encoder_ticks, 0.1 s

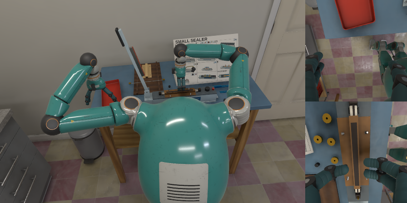R joints 130 45 -67 111 110 -96 -91, 386 3 104, -1 1 -100, -99 -14 1, 26, tips 0 -22 129, 12 21 130, -12 21 131. L joints 127 146 -55 137 -45 116 -60, 183 404 173, 0 0 -100, 0 -100 0, 126, tips 0 75 145, 12 -74 147, -12 -74 147. Torso joints 354. Base. Camera -554 28 826, 74 11 -66, 8 -99 -8
3529,2559,1285,3310,3300,951,1017,26,0,-22,129,12,21,130,-12,21,131,3497,3714,1423,3603,1536,3363,1366,126,0,75,145,12,-74,147,-12,-74,147,354,0,0,2048

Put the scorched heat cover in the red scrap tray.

3522,2561,1283,3316,3293,956,1018,26,0,-22,129,12,21,130,-12,21,130,3497,3714,1422,3603,1536,3363,1366,126,0,75,145,12,-74,147,-12,-74,147,354,0,0,2048
